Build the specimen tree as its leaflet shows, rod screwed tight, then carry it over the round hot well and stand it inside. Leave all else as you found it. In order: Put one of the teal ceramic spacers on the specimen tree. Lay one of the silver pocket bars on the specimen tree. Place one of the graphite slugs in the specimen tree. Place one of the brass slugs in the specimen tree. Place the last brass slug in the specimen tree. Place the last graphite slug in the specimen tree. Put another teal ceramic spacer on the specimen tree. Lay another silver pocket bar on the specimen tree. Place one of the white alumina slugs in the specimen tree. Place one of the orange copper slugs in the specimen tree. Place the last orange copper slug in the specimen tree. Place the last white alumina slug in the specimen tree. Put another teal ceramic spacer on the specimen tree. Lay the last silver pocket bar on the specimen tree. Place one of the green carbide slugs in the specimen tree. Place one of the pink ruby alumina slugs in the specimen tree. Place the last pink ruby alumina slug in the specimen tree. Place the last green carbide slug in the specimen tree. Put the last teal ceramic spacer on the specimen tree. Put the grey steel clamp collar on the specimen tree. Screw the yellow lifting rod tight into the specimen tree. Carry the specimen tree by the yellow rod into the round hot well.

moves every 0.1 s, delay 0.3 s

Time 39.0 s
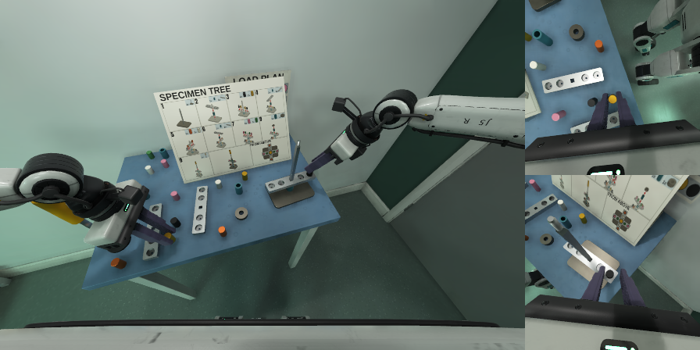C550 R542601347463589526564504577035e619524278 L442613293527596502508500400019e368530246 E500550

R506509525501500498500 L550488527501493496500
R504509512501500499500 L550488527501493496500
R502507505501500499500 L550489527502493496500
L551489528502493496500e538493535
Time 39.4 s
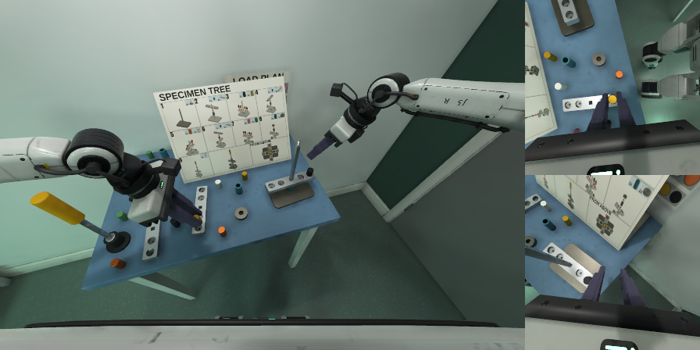C550 R546601362466590526563501578035e612525284 L462608304530595506519500402019e377525266 E500550

R500502500 L551489528502494496500e541492532
L550490528502494497500
L549491528502493497500
L549492528502493497500
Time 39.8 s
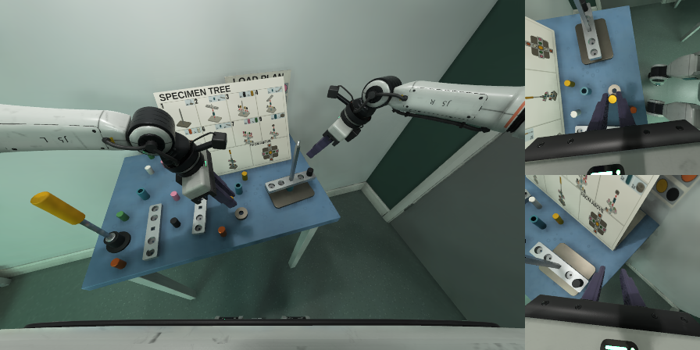C550 R547604365467591526563500578035e610527286 L484603316534593510529500404019e393522283 E500550

L544495526502494497500
L535500521501495498500
L523504515501497499500
L510506509
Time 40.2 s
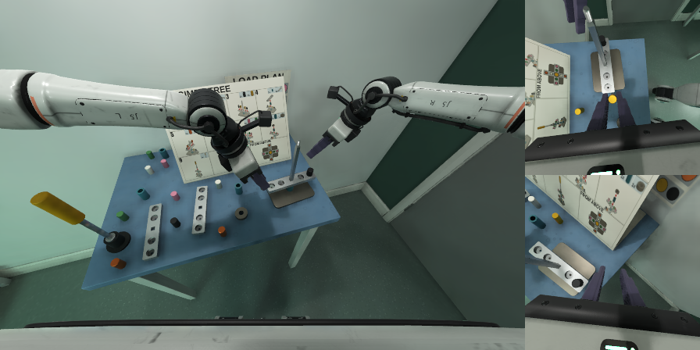C550 R547604365467591526563500577035e610527286 L507599328537592515538500408019e412521295 E500550

L502506504501499500500
hold
L500501500
hold
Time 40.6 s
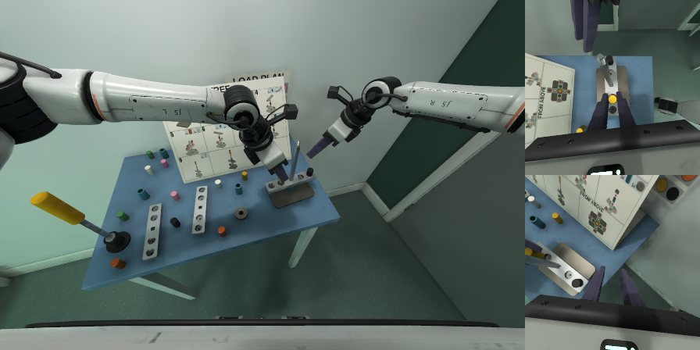C550 R547604365467591527563500577035e610527286 L518600334537591517542500409019e423523299 E500550

hold
L500504501
L500508502
L500508502
L499505500
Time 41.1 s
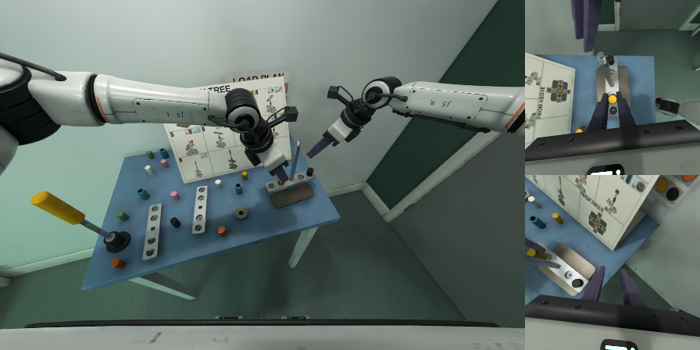C550 R547604365467591527563500577035e610527286 L518601335537591518543500410019e424523299 E500550

L498503499
L498502499500500501500
L500502500498500504500
L501503500497500506500
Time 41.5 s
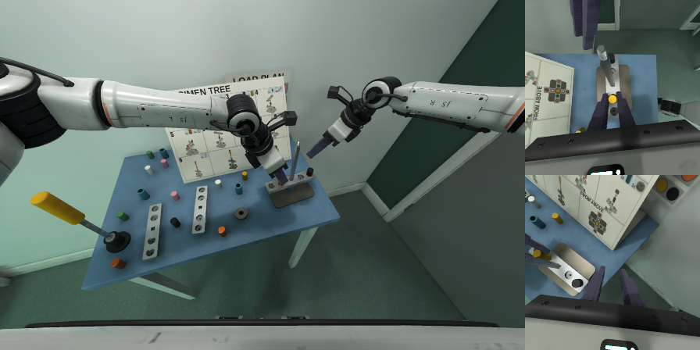C550 R547604365467591527563500577035e610527286 L518604335537591518543500410019e424525300 E500550

L501504500497500506500
L501504501498500504500
L501503501
L500502500
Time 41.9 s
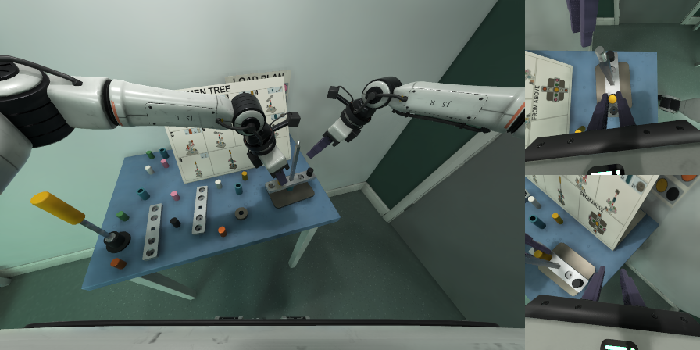C550 R547604365467591527563500577035e610527286 L518606335532593515543500410019e427525300 E500550

hold
hold
L500501500500500500517
hold
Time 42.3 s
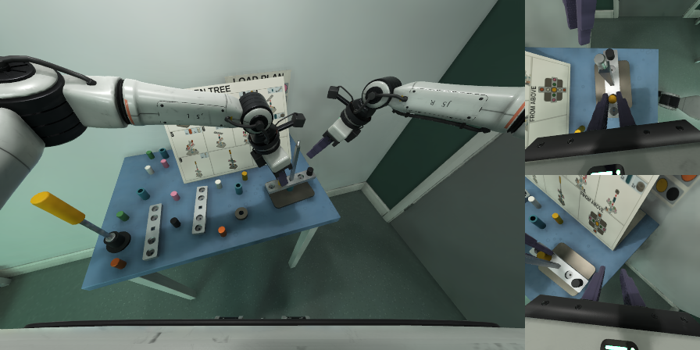C550 R547604365467591527563500577035e610527286 L518607335529595514543500410019e430525301 E500550

hold
hold
hold
hold
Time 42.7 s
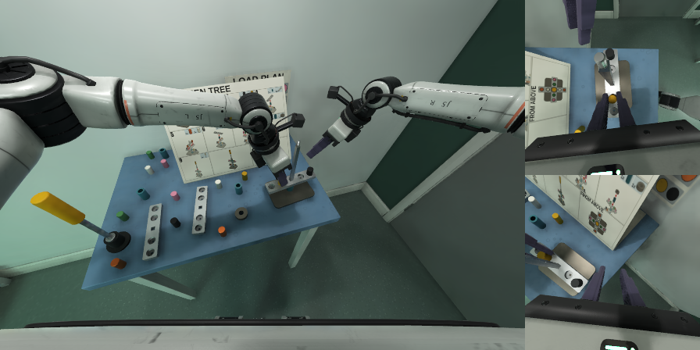C550 R547604365467591527563500577035e610527286 L518607335529595514543500410019e430525301 E500550

R498497501 L500496500
R495494503 L500488500
R486493506 L497483499
R473496509 L492485497499500501500e493488497
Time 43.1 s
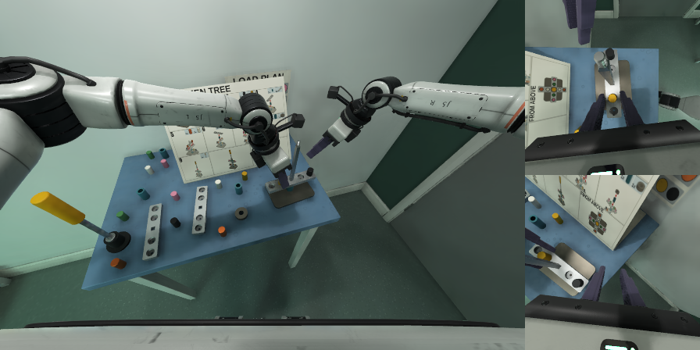C550 R547604365467591527563500577035e610527286 L518607335529595514543500410036e430525301 E500550

R460499510 L481490493
R451502508e465496519 L466495489500500501500
R446503502 L454499484500501501500
R446503495 L449502481499501502500
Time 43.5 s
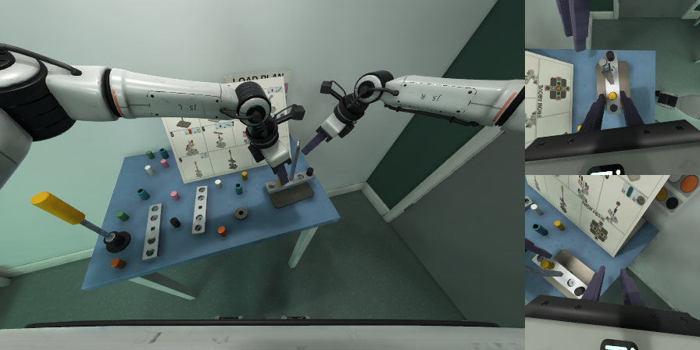C550 R540602368467591526563500578035e605526290 L517601335529595513543500410036e428521300 E500550

R448504489501499500500 L447504480
R449504482 L447505480499501502500
R451505477 L447506479e456502471
R454507473 L447507479498501502500e459501468
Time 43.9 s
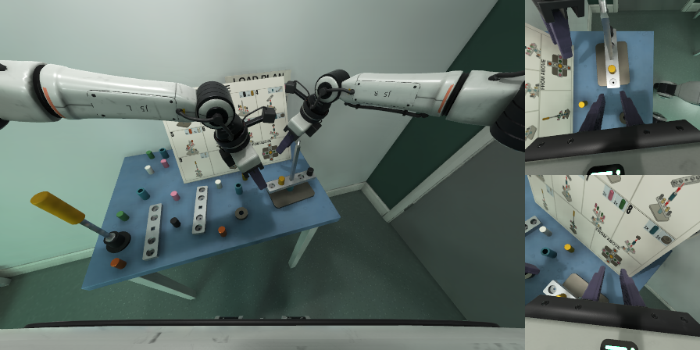C550 R518603369468591526563500577035e590525297 L498600328527595513542500409036e411519294 E500550

R461510474 L447507480e459504463
R470513478 L447507481499501502500e463508461
R480513484 L447508480e466509457
R491511492 L448509481499501501500
